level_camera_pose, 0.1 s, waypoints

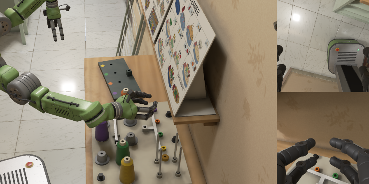R 56 940 1141, 78 27 57, 54 19 -82, 22, tips 18 -19 147, 18 19 146, -18 19 146, -18 -19 146. L -423 1017 1822, 0 100 0, 38 0 -92, 126, tips 18 74 147, 18 -74 147, -18 -74 147, -18 74 147. Base. Camera 1144, 1 61 79, 100 -1 0
R514735535578527557554519418022t500500500i500500500m500500500r500500500 L394754705500600500538500408126t500500500i500500500m500500500r500500500 B500500500

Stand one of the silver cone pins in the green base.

R516733515579533552551512415022t500500499 L394754706
